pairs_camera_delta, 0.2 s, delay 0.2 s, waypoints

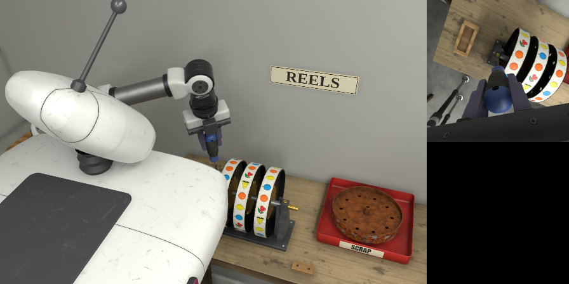R -6 2 1114, 12 67 73, 95 -29 11, 31. Base. Camera 1009, -6 -79 -60

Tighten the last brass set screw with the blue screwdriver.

position x=+0 y=+0 z=+13 rotation rx=+0.0 ry=+0.4 rz=+0.2 grip=-10 | base forward=+0 left=+0 turn_left=+0.1
